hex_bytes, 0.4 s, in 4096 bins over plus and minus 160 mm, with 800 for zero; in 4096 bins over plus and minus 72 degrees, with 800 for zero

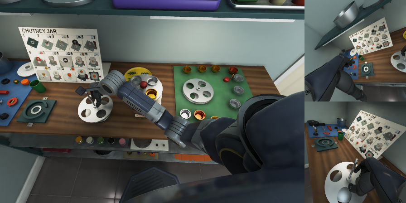R -274 550 359, -30 93 -20, -57 -1 82, 23, tips 15 20 124, 15 72 125, 7 43 73, -10 40 64, -21 39 58. L -510 262 207, 0 100 0, 38 0 -92, 96, tips 15 12 123, 21 -106 124, 4 -106 125, -13 -107 122, -28 -104 102. Base. Head -22 57. Camera 656, 0 84 54, 100 0 0

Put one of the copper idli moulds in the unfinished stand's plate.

6846064197FA7B673793D8027438008088B3803800800800800800800800800800800800800800800800000800800800800800800800800800800800800800800800800800800800800
